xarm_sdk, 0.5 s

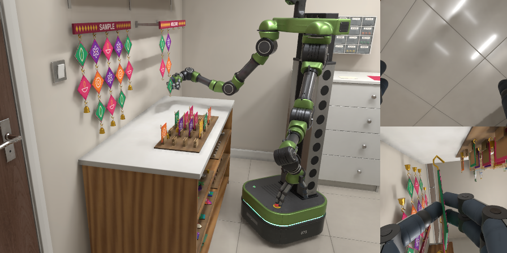R 632 -517 944, 55 80 -24, -82 57 0, 0, tips 0 -9 144, 12 6 146, -12 6 146. L 442 593 634, 0 0 -100, -100 0 0, 126, tips 0 75 145, 12 -74 147, -12 -74 147. Base. Camera 1370 1629 1423, -36 -88 -32, -93 37 1
right.set_servo_cartesian([632.2, -516.9, 944.3, 179.5, 76.0, -125.1])
right.set_gripper_position(0)
right.move_thumb(0.0, -8.6, 144.0)
right.move_index(11.5, 6.2, 146.0)
right.move_middle(-11.5, 5.6, 146.1)
left.set_servo_cartesian([441.7, 592.8, 633.8, 179.9, 0.0, -90.0])
left.set_gripper_position(850)
left.move_thumb(0.0, 75.2, 145.4)
left.move_index(11.5, -74.1, 146.5)
left.move_middle(-11.5, -74.1, 146.5)
base.move(0.0, 0.0, 0.0)

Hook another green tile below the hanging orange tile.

right.set_servo_cartesian([639.9, -522.2, 933.7, 179.6, 75.9, -125.0])
right.move_thumb(0.0, 1.3, 139.4)
right.move_index(11.5, -2.1, 142.5)
right.move_middle(-11.5, -2.7, 141.8)
left.set_servo_cartesian([441.7, 592.9, 633.7, 180.0, -0.1, -90.0])
base.move(-0.1, 0.1, 0.0)
